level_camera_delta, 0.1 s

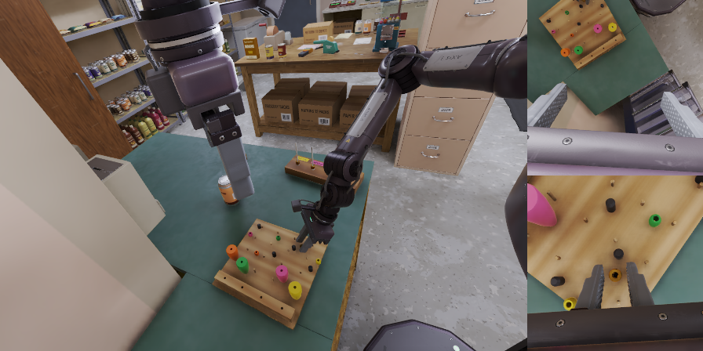R 11 642 416, -49 87 -9, -18 0 98, 26. L -74 164 235, 0 100 0, 39 0 -92, 110. Base. Camera 677, -11 64 76, 99 17 0

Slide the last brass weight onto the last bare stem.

R500507500 L500500500500500500500 B500500500
